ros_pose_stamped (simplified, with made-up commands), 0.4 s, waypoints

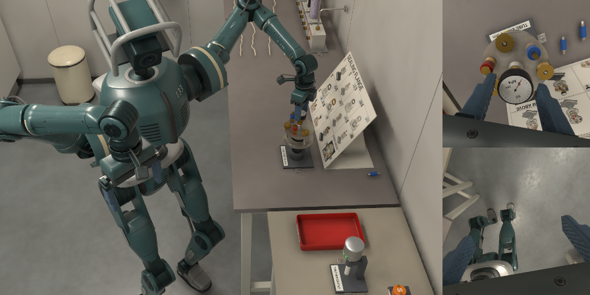R 388 -278 543, 0 0 -100, 0 -100 0, 110. L 244 508 228, 0 1 -100, -27 96 0, 51. Base. Camera 1047 -600 1337, -54 48 -69, 68 73 -3
right_pose: {position: {x: 0.3879, y: -0.2782, z: 0.5432}, orientation: {x: -1.000, y: 0.000, z: 0.000, w: 0.000}}
right_gripper: {position: 0.1100}
left_pose: {position: {x: 0.2438, y: 0.5079, z: 0.2275}, orientation: {x: -0.134, y: 0.991, z: 0.003, w: 0.003}}
left_gripper: {position: 0.0507}
base: {forward: 0.0000, left: 0.0000, turn_left: 0.000}

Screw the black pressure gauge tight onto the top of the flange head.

right_pose: {position: {x: 0.3879, y: -0.2782, z: 0.5433}, orientation: {x: -1.000, y: 0.000, z: 0.000, w: 0.000}}
left_pose: {position: {x: 0.2417, y: 0.5047, z: 0.2783}, orientation: {x: -0.134, y: 0.991, z: 0.003, w: 0.003}}
